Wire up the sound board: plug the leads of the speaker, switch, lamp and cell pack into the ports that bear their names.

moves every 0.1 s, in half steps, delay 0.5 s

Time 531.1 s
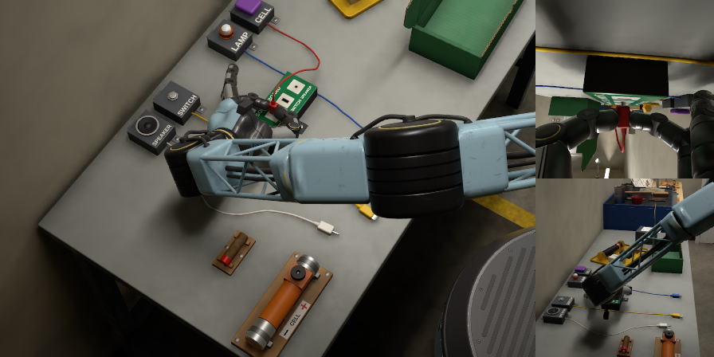C561 R490851480546550573416500553011t500481657i530605672m500515659r470602673e535742384

hold
hold
R501504502t500518490m500474484
R503506501m500473483
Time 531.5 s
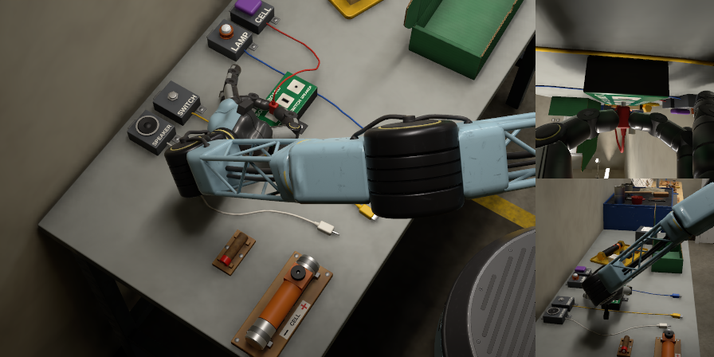C561 R491851480546550573415501553011t500481657i530606671m500515659r470595676e535742384

R501510502i500501499
R502512504
R502514504
R502518504
R502520504
R502518504
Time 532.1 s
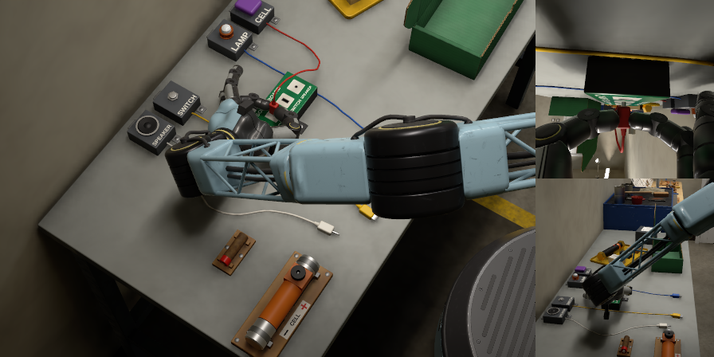C561 R491851480546550573415500553010t500481657i530606671m500515659r470594676e535742384

hold
hold
R501510502t500509495i500503498m500485492
R499506503t500501500i500501500m500499500
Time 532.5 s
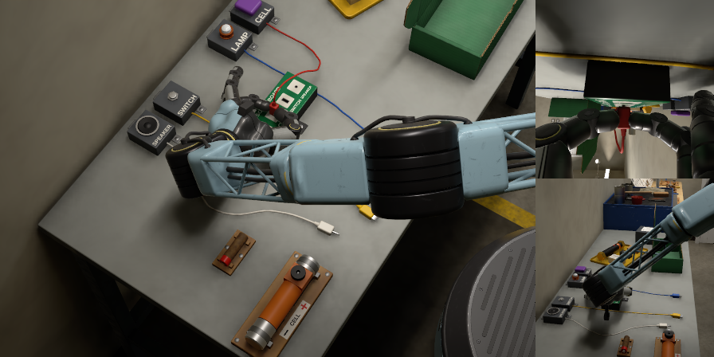C561 R491853480546550573415500553010t500481657i530603674m500515659r470594676e535743384

R499504503t500499500m500500501
R501500502m500501500
R499488498t500499500
R497470493t500499500m500501500r500502499
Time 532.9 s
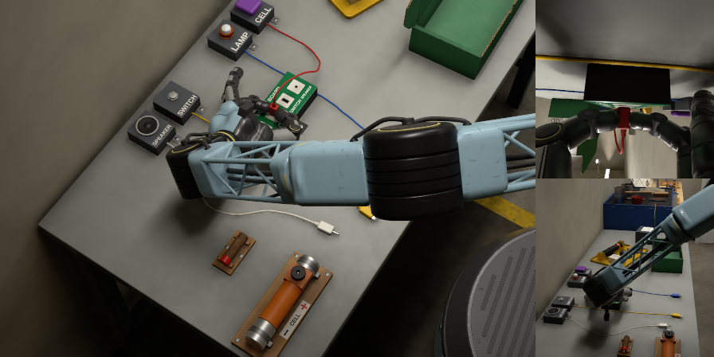C561 R491853480546550573415500553010t500481657i530602674m500515659r470594676e535743384

R493446486t500495500i500503498m500505499r500506497
R492432477500502500500t500490502i500512492m500511500r500516491
R490428474500514504500t500493500i500513491m500509500r500517491
R493434475502526508500i500512491m500506501r500516490
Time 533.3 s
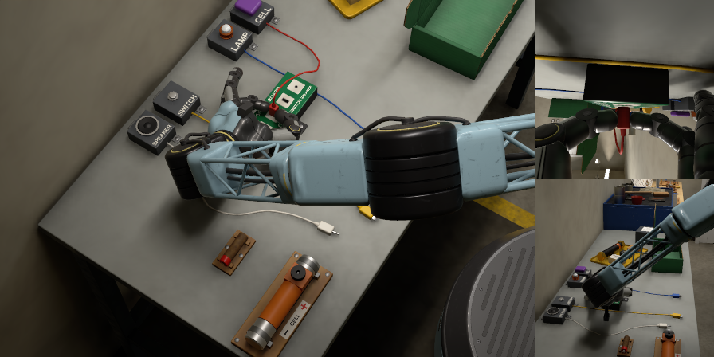C561 R490852480546550573415500553014t500479657i530603673m500517660r470594676e535742384

R496446478502534510500t500499500i500509493r500514490
R501458478501536513500i500509492r500512491
R508466474501538513500i500507494r500509493
R515474471501538513500t500501500r500505496
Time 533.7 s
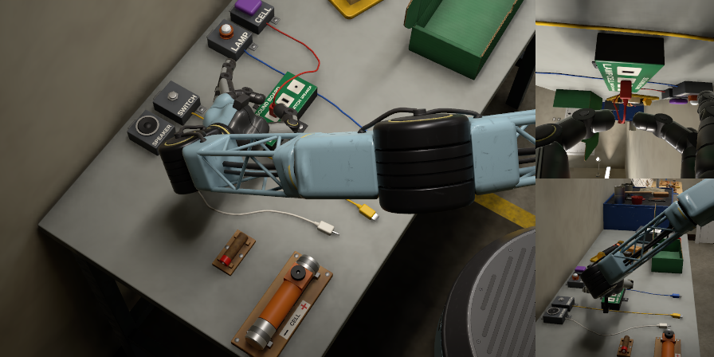C561 R489839475548551571417499556029t500472658i530612668m500525660r470607670e538734383

R520486468501538511500i500505496
R526496466501538511500
R529502468501538513500
R531506468501538513500i500501499
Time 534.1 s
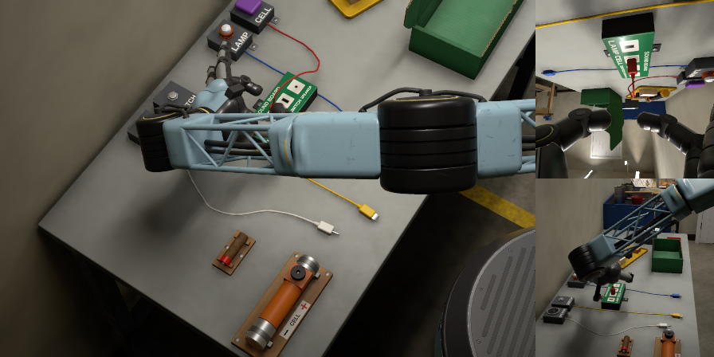C561 R489829470559555558434491575032t500471658i530621661m500526660r470623658e538730387

R531508468501538513500
R532512469501538511500
R532512469501538511500
R530514470501536513500
